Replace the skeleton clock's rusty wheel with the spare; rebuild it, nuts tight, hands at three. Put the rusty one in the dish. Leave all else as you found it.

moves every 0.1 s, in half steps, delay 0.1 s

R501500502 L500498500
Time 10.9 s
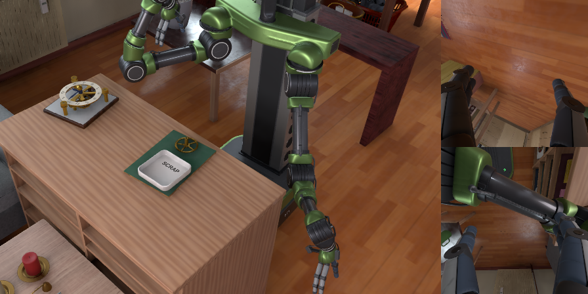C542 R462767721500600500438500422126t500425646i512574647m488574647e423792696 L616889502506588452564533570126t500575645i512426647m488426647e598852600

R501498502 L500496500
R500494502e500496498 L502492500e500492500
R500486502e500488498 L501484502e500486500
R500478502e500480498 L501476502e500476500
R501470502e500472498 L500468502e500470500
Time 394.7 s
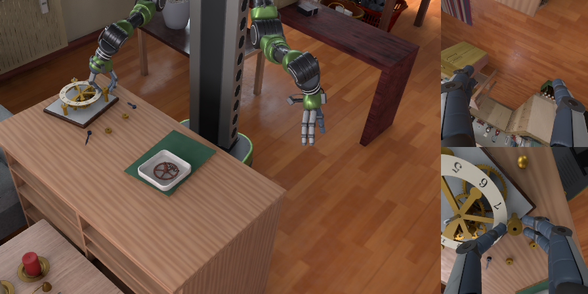C542 R398798664501600501593498538026t500478645i512520646m488522647e441741754 L589755550515588454549533580126t500575645i512426647m488426647e553718643

R498498501496440501500t500503499i500498499m500498499
Rt500509496i500495497m500495497
Rt500513495i500490496m500491496
Ri500491497m500491497
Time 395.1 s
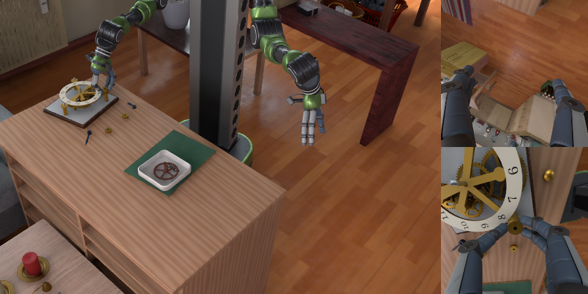C542 R398797663501600500559500581019t500481645i512517646m488517647e442741758 L589755550515588454549533580126t500575645i512426647m488426647e553718643

R499498504500500500500i500491498
hold
Rt500511496i500491497m500491497
hold
R500498502500504500500t500512496i500491497m500491497
R499498504500538500500
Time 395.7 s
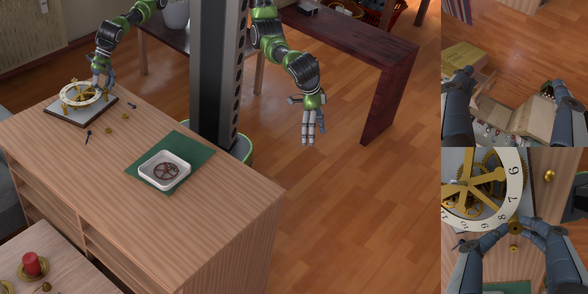C542 R398797663500600500558500581015t500483644i512515646m488516646e442741758 L589755550515588454549533580126t500575645i512426647m488426647e553718643

R499498504500578500500t500513495i500490496m500490496
R499498504500610500500
R499498504500626502500t500515494i500489496m500489496
R499498506500632502500
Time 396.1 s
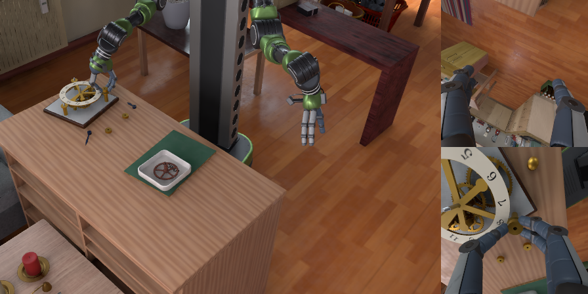C542 R398798664501600500589499545015t500483644i512515646m488515646e441741755 L589755550515588454549533580126t500575645i512426647m488426647e553718643

R499498506500634502500
R499498504500634500500
R499498504502632500500t500514495i500490497m500490497
R499498504502600500500t500506498i500496499m500495499
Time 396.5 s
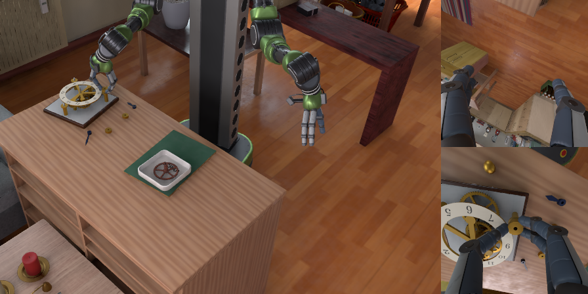C542 R398798664500600499594499465015t500483644i512515646m488515646e438740744 L589755550515588454549533580126t500575645i512426647m488426647e553718644

Rt500499500i500500499m500501500
R499498504500484500500t500498500i500501500m500501500
R498498501500424500500t500497500i500502500m500502500
R500498502500386500500t500496500i500503500m500503500
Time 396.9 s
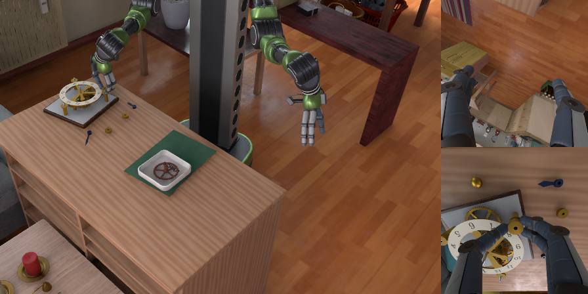C542 R398797664500600499583500444019t500481645i512517646m488517646e436739737 L589755550515588455549533580126t500575645i512426647m488426647e553718644

R500500502500370500500t500495500i500506500m500506500
R500500502500366500500m500507500
R498500501500366500500t500500501i500499500m500499500
R498498500498368500500t500503501i500496500m500496500
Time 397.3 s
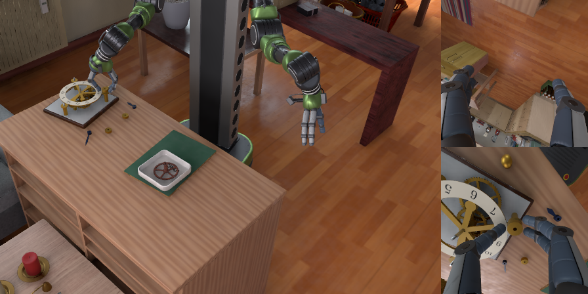C542 R398798664501600501600499509028t500477645i512522646m488522646e439741749 L589755550515588454549533580126t500575645i512426647m488426647e553718644

R500498500496372501500
R498496500496400501500t500505500i500496500m500495500
R498498500496444501500t500502499i500499500m500499500
R498498501498502501500t500507497i500496498m500496498
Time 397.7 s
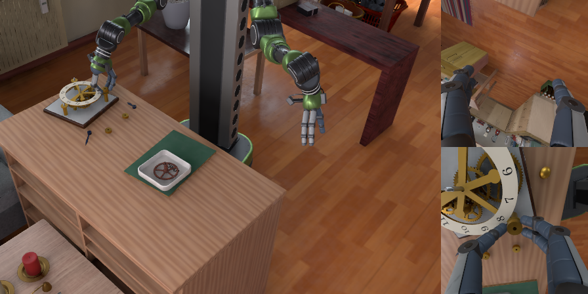C542 R398797663501600501562499579020t500480646i512518646m488518647e442741757 L589755550515588454549533580126t500575645i512426647m488426647e553718643

R499500504500558500500t500512495i500492497m500492497
R499500504500598500500t500515494i500489496m500489496
R499498504500622500500
R499498504500632502500t500515494i500490497m500490496
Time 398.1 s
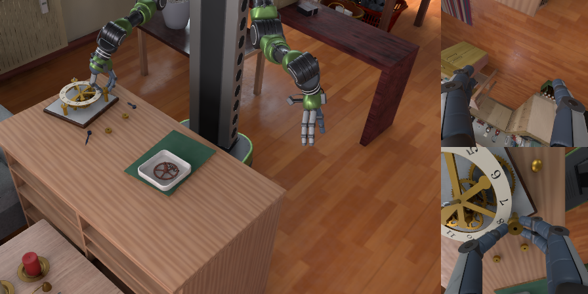C542 R398798664501600500580499560016t500483644i512515645m488516645e441741755 L589755550515588454549533580126t500575645i512426647m488426647e553718643

R499498504500634502500
R499498504500634502500
R499496504501636502500
R499496504502618500500t500509497i500494498m500494498
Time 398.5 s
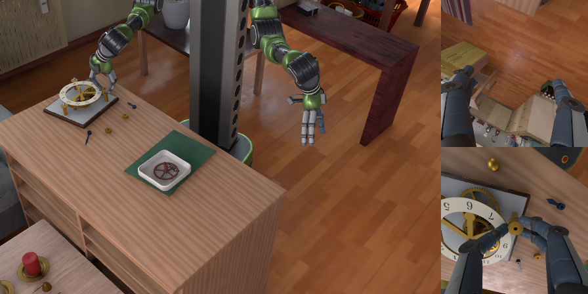C542 R398798664501600499596499473015t500483644i512515645m488516645e438740745 L589755550515588454549533580126t500575645i512426647m488426647e553718643

R499496504502574500500t500501500i500499500m500499500
R499498504502514500500t500499500i500501500m500501500
R497498503502448500500t500498500i500502500m500502500
R498498501500400500500t500497500i500503500m500503500
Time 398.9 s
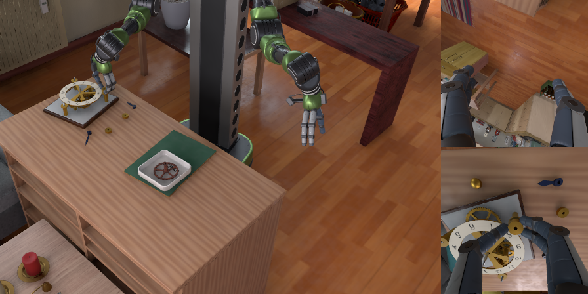C542 R398798664500600499578500438018t500482645i512517646m488517646e436739737 L589755549515588454549533580126t500575645i512426647m488426647e553718644

R500500502500374500500t500497500i500503500m500503500
R500500502500366500500m500503500
R500500502500366500500i500502500m500503500
R500498502498368500500t500503501i500496501m500497501
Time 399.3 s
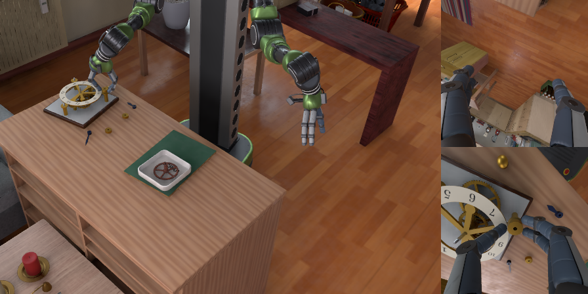C542 R398798664501600500600499501024t500479645i512520646m488520646e439741747 L589755550515588454549533580126t500575645i512426647m488426647e553718644

R500498500498372500500t500503501
R498498500496386501500i500496500
R498498500496424501500t500501499i500499499m500499499
Rt500507497i500496498m500496498
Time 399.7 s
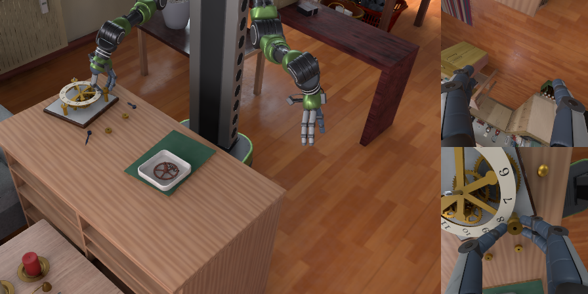C542 R398798663501600501565499576020t500480646i512517647m488518647e441741756 L589755550515588454549533580126t500575645i512426647m488426647e553718643

Rt500510496i500492497m500493497
R499498504500500500500
Rt500510497i500490497m500492498
hold
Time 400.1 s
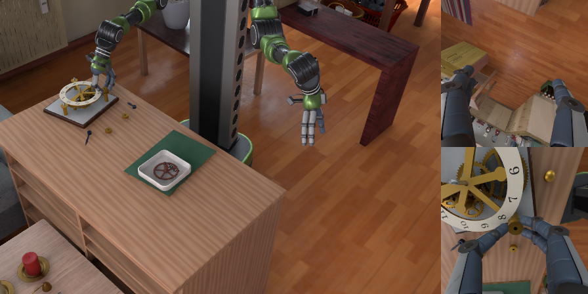C542 R398798663501600500558500582018t500482644i512517646m488517646e442741758 L589755550515588454549533580126t500575645i512426647m488426647e553718643

R500498502t500511496m500492497
R500498502500510500500t500512496i500490497m500491497
R499498504500546500500
R499498504500586500500t500513495i500489496
R499498504500614500500m500490497
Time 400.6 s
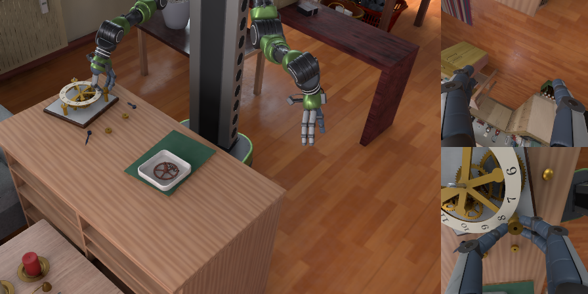C542 R398798664501600500565499576017t500482645i512516646m488516646e442741757 L589755550515588454549533580126t500575645i512426647m488426647e553718643

R499498504500628502500t500515494i500489496m500489496
R499498504500632502500t500516494
R499498504500634502500m500488496
R499498504501634502500
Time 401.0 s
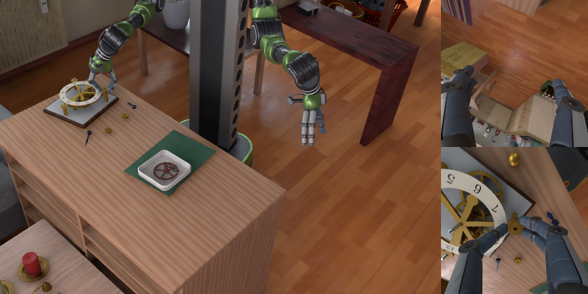C542 R398798664501600500598499522016t500482645i512515646m488516646e439741750 L589755550515588454549533580126t500575645i512426647m488426647e553718643

R499498504502628500500t500512495i500491496m500490496
R499498504502592500500t500504499i500496499m500496499
R497498503500540500500t500499500i500501500m500501500
R498498501500472500500t500498500i500502500m500502500
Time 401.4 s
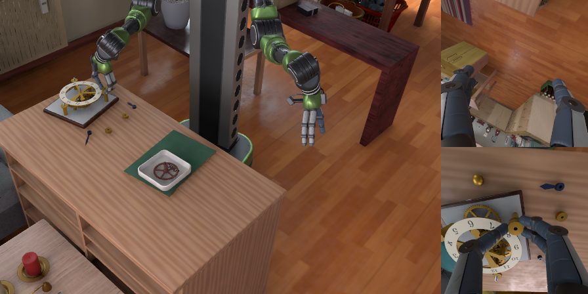C542 R398798664500600499580500440017t500482645i512516646m488517646e436739737 L589755550515588454549533580126t500575645i512426647m488426647e553718644

R498498501500416500500t500497500i500502500m500503500
R500500502500382500500t500496500i500503500m500504500
R500500502500368500500t500495500i500505499m500504500
R500500500500366500500i500505500m500503500
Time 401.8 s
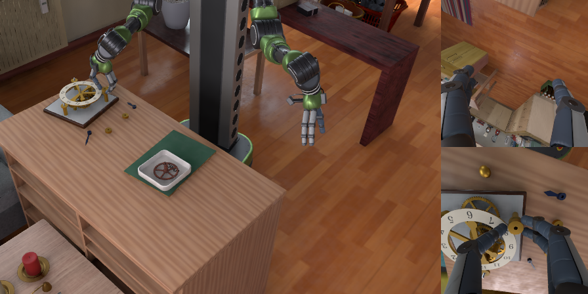C542 R398798664501600500596499472024t500479645i512519647m488520647e438740743 L589755550515588454549533580126t500575645i512426647m488426647e553718644

R498498500500366500500t500502501i500496500m500496500
R498498500498370500500i500496500
R500498500496376501500t500504500i500495500m500495500
R500498500496408501500t500505500i500497500m500496500
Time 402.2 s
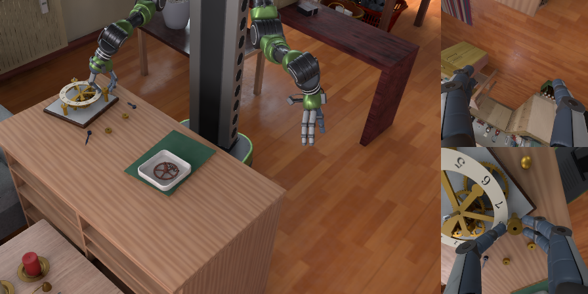C542 R398798664501600502585498552024t500478646i512519647m488520647e441741754 L589755550515588454549533580126t500575645i512426647m488426647e553718643

R498498501t500504498i500497499m500497499
R497498503498514500500t500509497i500493498m500494498
R499500504500568500500t500515494i500488496m500489496
R499498504500606500500t500515494i500488496m500487495
